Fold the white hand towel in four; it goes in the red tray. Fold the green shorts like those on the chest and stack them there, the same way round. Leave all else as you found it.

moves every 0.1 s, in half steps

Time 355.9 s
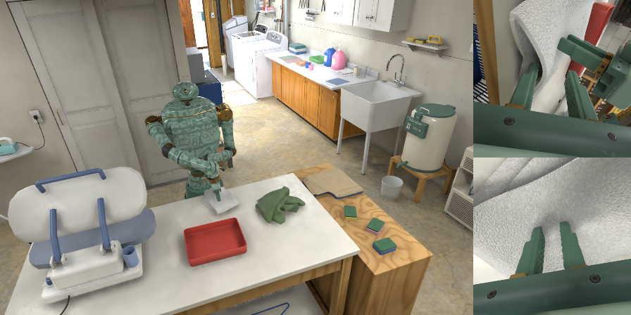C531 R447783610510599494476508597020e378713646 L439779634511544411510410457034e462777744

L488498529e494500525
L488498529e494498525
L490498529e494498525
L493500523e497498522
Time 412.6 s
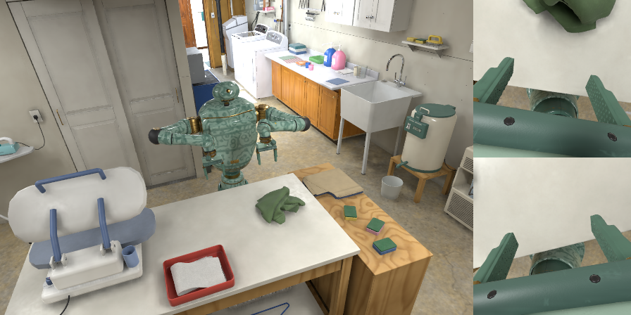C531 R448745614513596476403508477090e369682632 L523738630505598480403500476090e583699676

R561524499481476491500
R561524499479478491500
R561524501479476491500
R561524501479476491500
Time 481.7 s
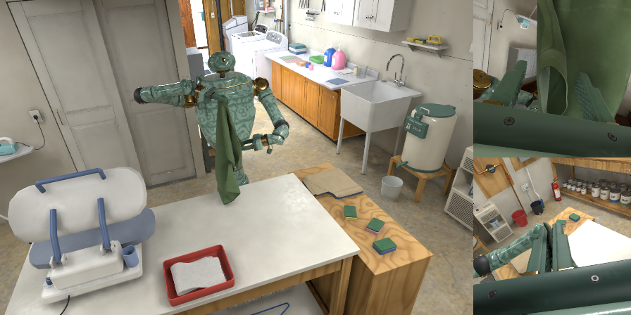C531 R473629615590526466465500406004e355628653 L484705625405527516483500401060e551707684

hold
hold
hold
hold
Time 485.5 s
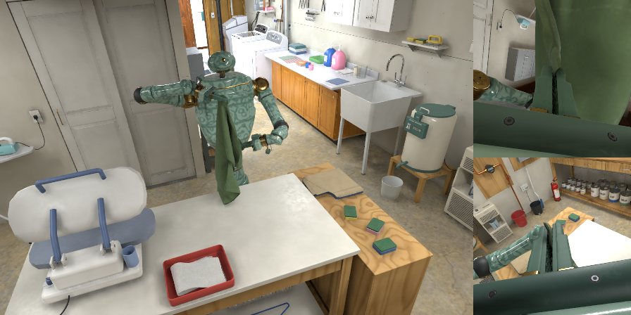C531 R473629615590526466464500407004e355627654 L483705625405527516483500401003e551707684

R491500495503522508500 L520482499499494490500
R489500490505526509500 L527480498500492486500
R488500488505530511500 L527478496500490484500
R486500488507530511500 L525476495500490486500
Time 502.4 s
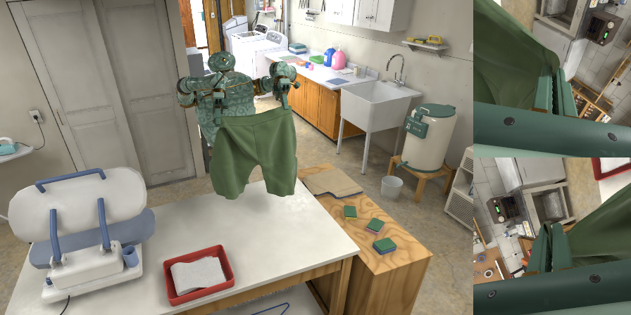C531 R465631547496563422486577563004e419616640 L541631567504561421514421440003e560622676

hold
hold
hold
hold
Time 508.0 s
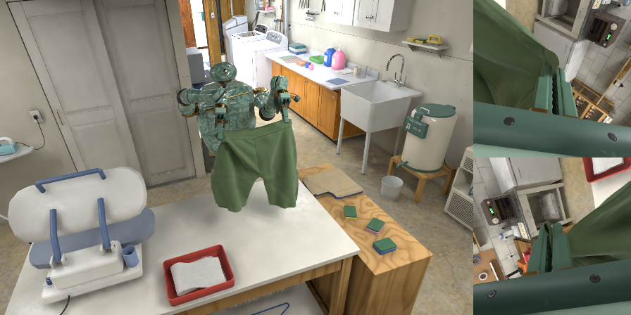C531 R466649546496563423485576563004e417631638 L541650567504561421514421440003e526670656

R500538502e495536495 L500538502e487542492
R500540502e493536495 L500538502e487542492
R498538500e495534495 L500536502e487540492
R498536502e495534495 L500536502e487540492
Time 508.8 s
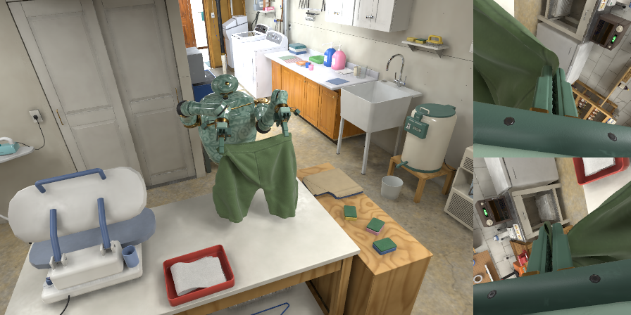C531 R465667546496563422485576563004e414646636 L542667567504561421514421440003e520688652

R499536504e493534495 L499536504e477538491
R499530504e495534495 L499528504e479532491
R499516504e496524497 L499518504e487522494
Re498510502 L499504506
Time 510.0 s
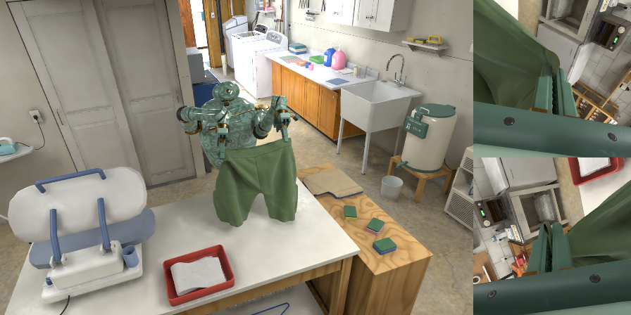C531 R465673547496563423485576563004e413653635 L541673567504561421514421440003e516695651

hold
hold
hold
hold
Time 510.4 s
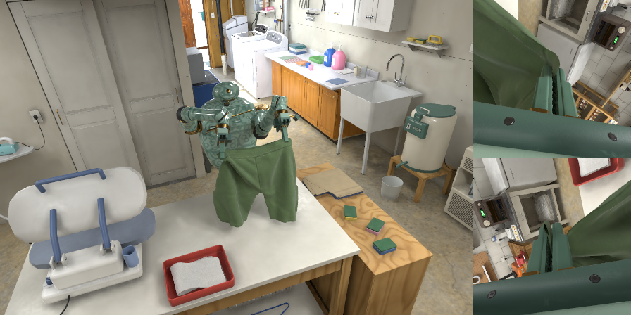C531 R465673547496563423485576563004e413653635 L541673567504561421514421440003e516695651

hold
hold
hold
hold
hold
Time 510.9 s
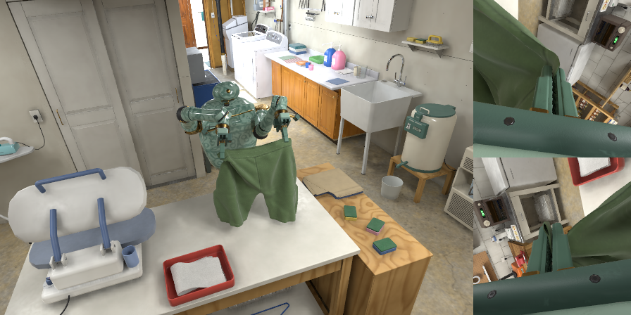C531 R465673547496563423485576563004e413653635 L541674567504561421514421440003e516695651

hold
hold
hold
hold
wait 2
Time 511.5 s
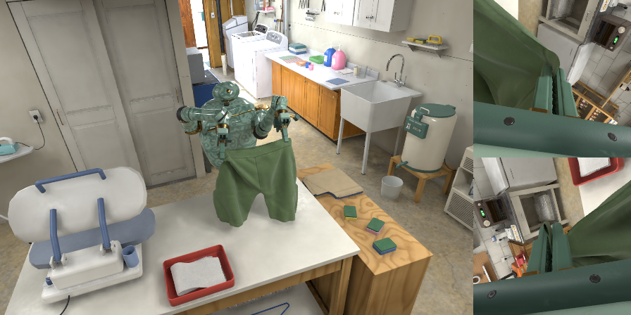C531 R465673547496563423485576563004e413653635 L541674567504561421514421440003e516695651

R500510502 L500510502500498500500
R500522500502502502500 L499522504500496498500
R500538500503502505500 L497536504e498542500
R500546502503502505500 L499544508498496498500e502554500
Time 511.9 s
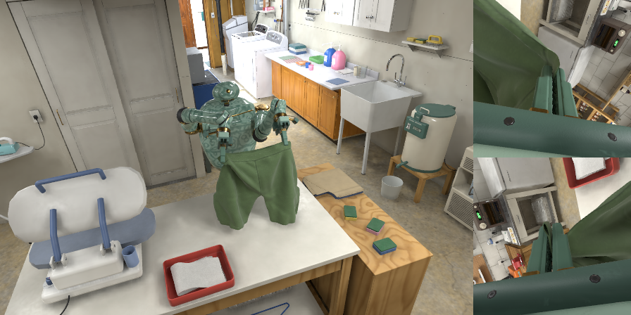C531 R465680546494564424484575564004e414654634 L541679568507561421514421440003e515700651

R496546514503502505500 L499548518498496498500e499562504
R494540527506502503500 L494542529498498498500e495562507
R490534539506500501500 L488536539498500500500e495558509
R488530545 L488532543498500500500e494554511
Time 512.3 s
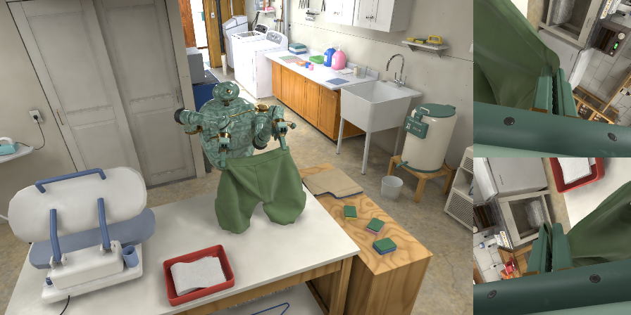C531 R464688552492567426483572567004e410655634 L540688574509560420514420442003e514713652

R487526547504500501500 L488528545498500500500e494550513
R489526549506500501500 L490528545498502500500e494548513
R489530547506500501500 L490530545498502500500e494546515
R490532543506500501500 L490532543e493546517
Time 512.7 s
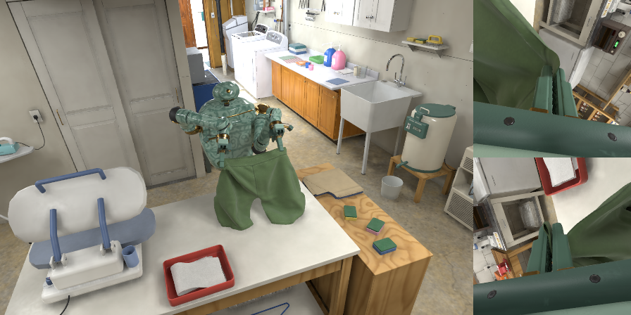C531 R462694561492569428483571569004e403653635 L538694582509558419513419443003e513724655

R490532541506500501500 L490534541498500500500e493546519
R490536541506500501500 L492538539e497548522
R490536539506500501500 L493536537498500500500e503548523
R490536539506500501500 L493536537498500500500e507548525
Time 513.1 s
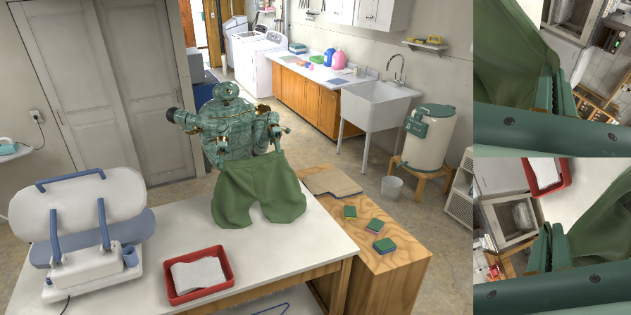C531 R460702569492571430482568571004e399653635 L536701590509557418513418444003e512735660

R490536539506500501500 L493538537498500500500e510548528
R492536539506500501500 L490538539e514548530
R490536539 L490538539498500500500e518550531
R491536537504500501500 L491538537e520548533
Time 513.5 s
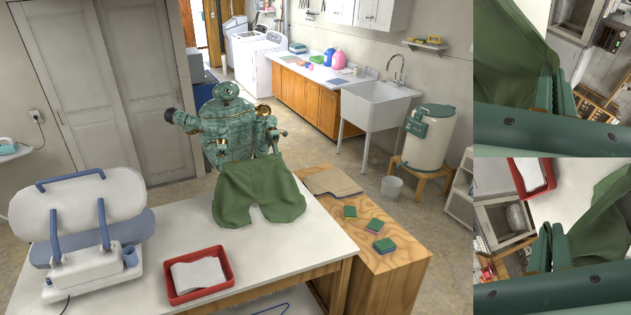C531 R458711578491574433482565574004e396654635 L534711599509555417513417446003e515746667

R491538537506500501500 L493540535498500500500e521546535
R493538537506500501500 L493538537e516544541
R493538537506500501500 L493540535498502500500e508542542
R491538537506500501500 L491540535e506542545
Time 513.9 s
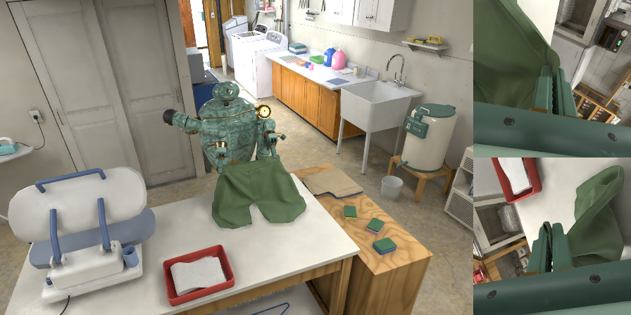C531 R456718584491576435481563576004e394655635 L532718606509554416513416447003e518755675

R491538537506500501500 L491540535498500500500e507542548
R491536535506500501500 L491538533e511538548
R494532529 L494532527498500500500
R495524521 L497522522
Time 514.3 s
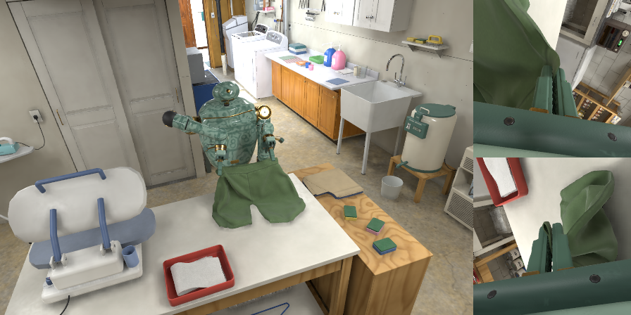C531 R455727592490578438481560578004e393657634 L530726613509553416512415448003e521764685

R496512512502500500500 L498510512
L499504504
hold
hold
hold
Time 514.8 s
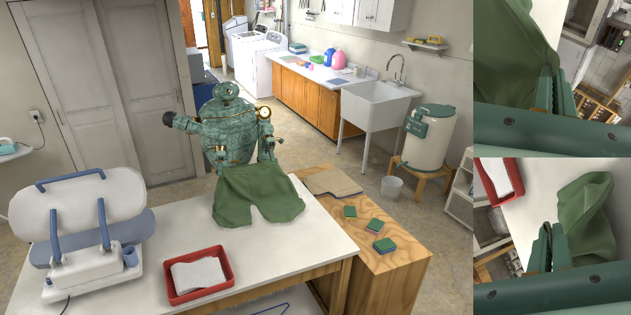C531 R454728592490578438481559578004e393657633 L530728614509553416512415448003e521765687

hold
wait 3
L500498500
R502498498 L502498498 B499500500
R505498497 L505498497 B498499500
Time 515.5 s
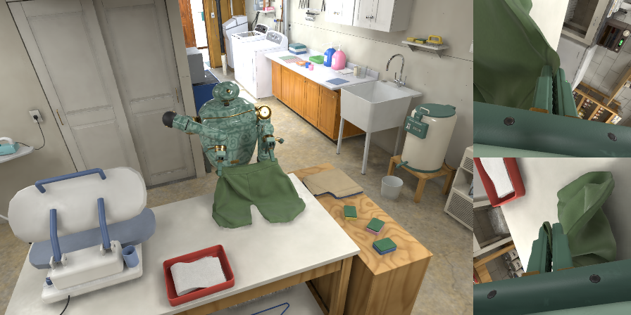C531 R454728592490578438481559578004e393657633 L530728614509553416512415448003e521765687

R507498495 L505498495 B496498500
R507500493 L505498493 B495498500
R507500491 L507498491 B493498499
R512498488 L512498490 B492497499
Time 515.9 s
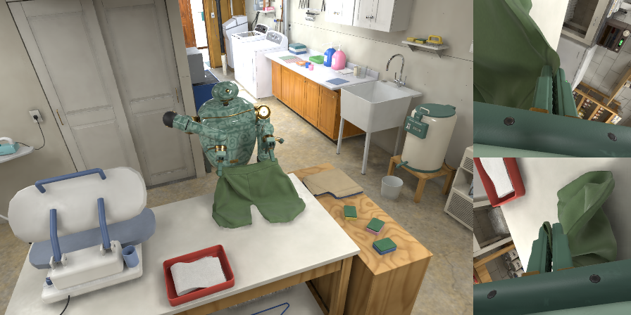C531 R454728592490578438481559578004e393658635 L530728614509553416512415448003e521764688

R512498486 L514498488 B491496499
R512498484 L512498484 B490496499
R515500482 L515498482 B489495499
R519498480 L517498482e523494493 B488495500
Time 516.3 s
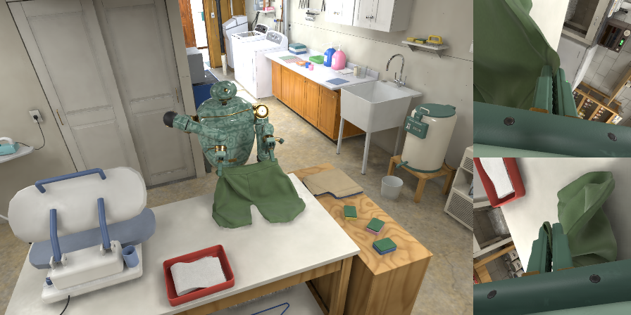C531 R454728592490578439481559578004e393659637 L530728614509553416512415448003e521763690

R517498478 L517498480e525494493 B487495500
R519500479 L519498479e525494492 B486494499
R520498477 L519496479498498500500e523492491 B485494499
R520498475 L520498477 B485494499
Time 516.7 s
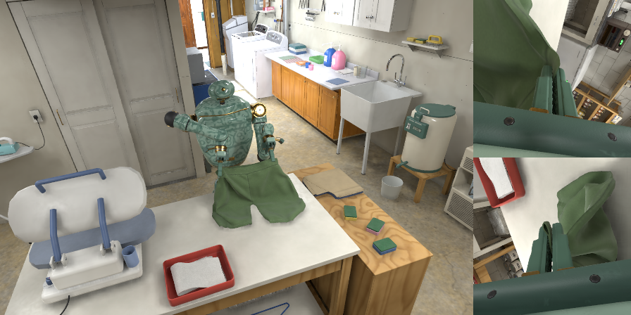C531 R454728592490578439482559579004e394661641 L530728614509553416512415448003e522762693

R521498477500498500500 L521498477 B485494499
R524500475 L524498475 B484494499
R522498475 L521496477 B484494499
R522498475 L521496477 B484493499
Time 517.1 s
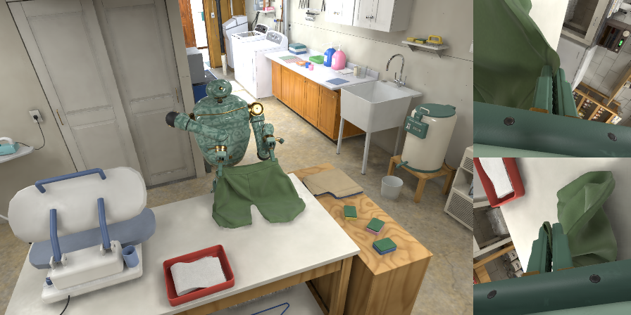C531 R455728592490578439481559579004e394663646 L531728614509553416512415448003e522760697

R520498475 L520498477 B485494499
R520498473 L520500475 B485494499
R522500475 L522498475 B485494499
R520498477 L521496479 B485494499
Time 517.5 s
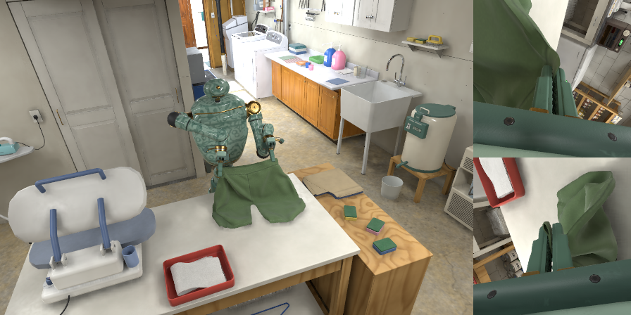C531 R455728592490579439481559579004e395665651 L531728613509553416512415448003e522758700

R517498478 L519496480e521488493 B486495499
R517498478 L517498480e519488493 B487495499
R519500480 L517500480500498500500e515490494 B488495499
R515498482 L514498484 B489495499
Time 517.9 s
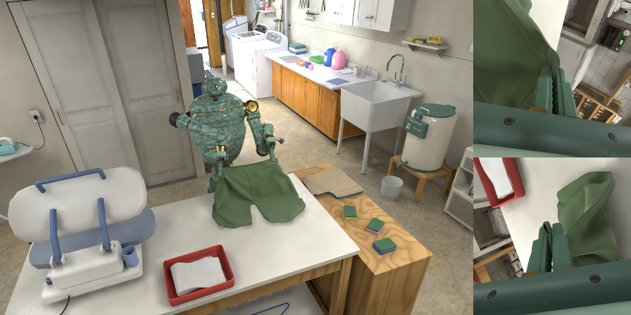C531 R455728592490578439482559579004e396668655 L531728614509553416512415448003e522755703

R514498484 L512496486 B489496499
R512498486 L512498488 B491496499
R512498490 L512498490 B492497499
R508500489500498500500 L508498489 B494498500
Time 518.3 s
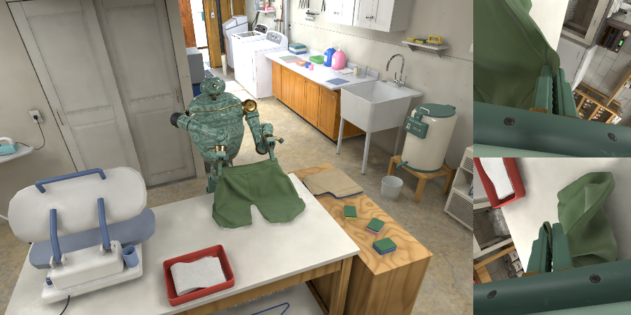C531 R454728592490578439482559579004e397670658 L530728614510553416512415448003e521754705

R507500493 L507498493 B495498500
R505498495 L507498495 B496498500
R502498498
L500498500
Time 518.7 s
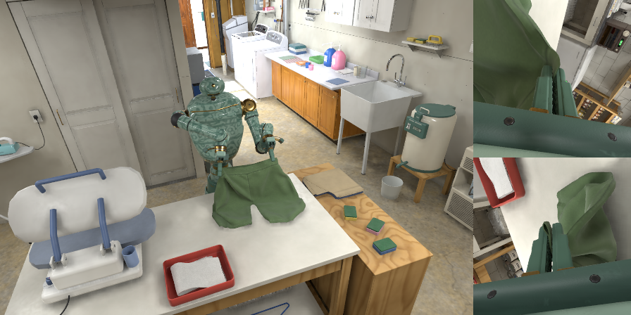C531 R454728592490578439481559578004e398671660 L530727614510553416512415448003e520753706

hold
hold
hold
hold
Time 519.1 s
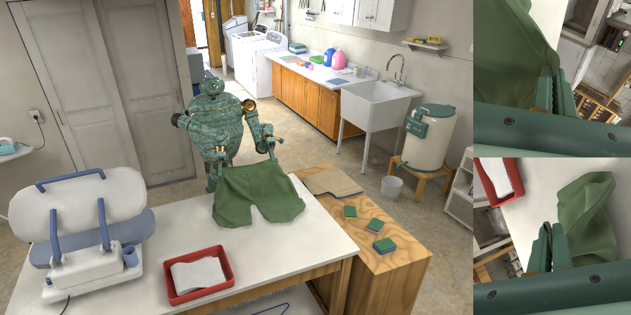C531 R455728592490578439481559578004e398671660 L531728614510553416512415448003e520753706

hold
hold
hold
hold
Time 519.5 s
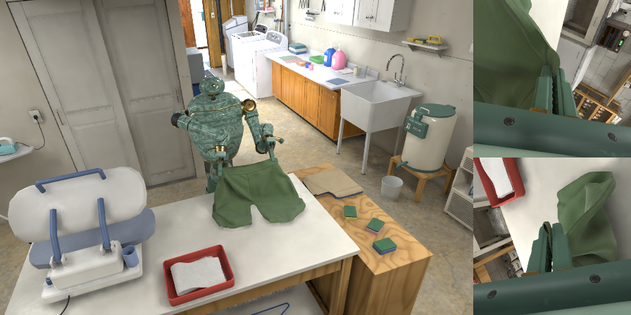C531 R455728592490578439481559578004e398671660 L531728614510553416512415448003e520753706

hold
hold
hold
hold
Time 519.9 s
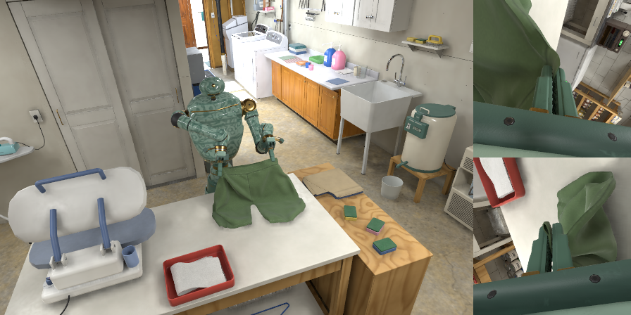C531 R455728592490578439481559578004e398671660 L531728614510553416512415448003e520753706

hold
hold
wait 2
R499506510 L497506510
R495516518 L495516518498500500500
